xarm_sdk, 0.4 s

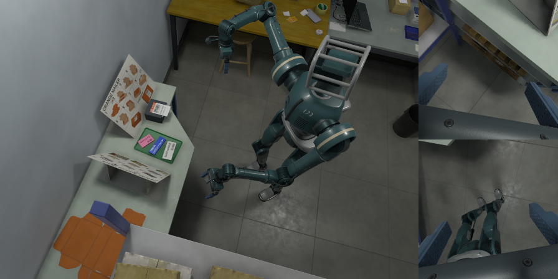R 335 -387 468, 4 17 -98, -26 -95 -17, 110. L 631 103 152, 50 -9 -86, -19 -98 -1, 110. Base. Camera 869 499 1671, -22 -38 -90, -92 39 5
right.set_servo_cartesian([335.4, -387.0, 468.1, -169.9, 0.3, -15.5])
right.set_gripper_position(850)
left.set_servo_cartesian([631.4, 102.7, 151.7, -179.1, -30.8, -11.5])
left.set_gripper_position(850)
base.move(0.0, 0.0, 0.0)

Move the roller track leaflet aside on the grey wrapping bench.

right.set_servo_cartesian([349.9, -407.6, 427.5, -159.9, 8.2, -30.3])
left.set_servo_cartesian([631.5, 102.8, 151.6, -179.1, -30.8, -11.5])
